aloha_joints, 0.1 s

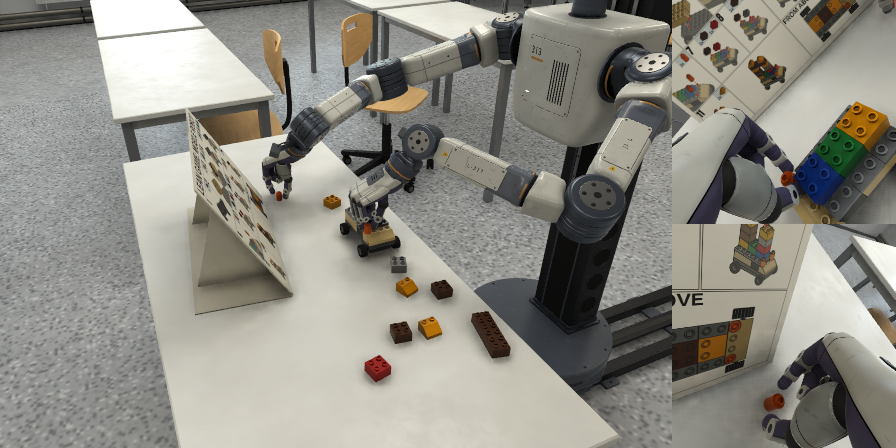R joints 73 18 -77 51 36 -88 95, 730 -240 784, 0 0 -100, 49 -87 0, 16, tips 15 25 124, 16 69 126, 6 44 75, -10 40 66, -22 40 59. L joints 61 28 -62 94 42 -72 37, 629 68 832, 2 -2 -100, -94 34 -2, 4, tips 15 -33 124, 16 -58 125, 7 -45 63, -10 -43 56, -22 -42 51. Torso joints 600. Base. Camera 1066 959 1455, -32 -78 -53, -92 39 -2
[1.058, 0.492, -1.078, 1.636, 0.741, -1.263, 0.648, 0.04, 0.015, -0.033, 0.124, 0.016, -0.058, 0.125, 0.007, -0.045, 0.063, -0.010, -0.043, 0.056, -0.022, -0.042, 0.051, 1.273, 0.312, -1.342, 0.897, 0.620, -1.542, 1.658, 0.17, 0.015, 0.025, 0.124, 0.016, 0.069, 0.126, 0.006, 0.044, 0.075, -0.010, 0.040, 0.066, -0.022, 0.040, 0.059, 0.600, 0.000, 0.000, 0.000]

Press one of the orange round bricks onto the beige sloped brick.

[1.048, 0.492, -1.082, 1.628, 0.735, -1.251, 0.645, 0.00, 0.017, -0.044, 0.121, 0.017, -0.048, 0.122, 0.007, -0.045, 0.063, -0.010, -0.043, 0.056, -0.021, -0.041, 0.051, 1.274, 0.307, -1.342, 0.886, 0.620, -1.537, 1.655, 0.14, 0.015, 0.028, 0.124, 0.016, 0.063, 0.125, 0.006, 0.044, 0.074, -0.010, 0.040, 0.066, -0.021, 0.040, 0.059, 0.600, 0.000, 0.000, 0.000]
